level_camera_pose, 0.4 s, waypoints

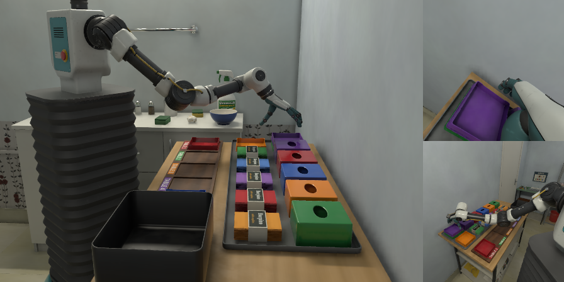R 277 387 1574, 0 100 2, 100 0 -8, 96, tips 15 -29 113, 21 122 113, 4 123 115, -13 123 111, -28 117 92. Base. Camera 486, 0 28 96, 100 1 0
R569597643500600502600500492096t500500500i500500500m500500500r500500500l500500500 B500500500

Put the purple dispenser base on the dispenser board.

R577597644500600500600500492096t499500500i500501500l500501498
